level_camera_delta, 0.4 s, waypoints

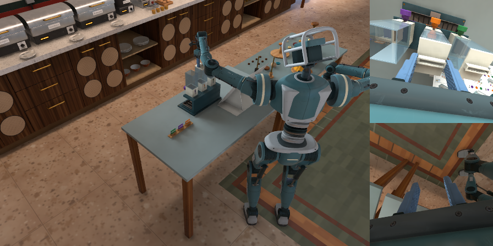R 939 1181 1643, 0 100 1, -6 1 -100, 48. L 93 1015 1801, 0 100 1, 70 0 71, 52. Base. Camera 1362, -2 66 75, 100 2 0

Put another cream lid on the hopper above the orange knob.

R500500500 L501510500500500500493 B500500500
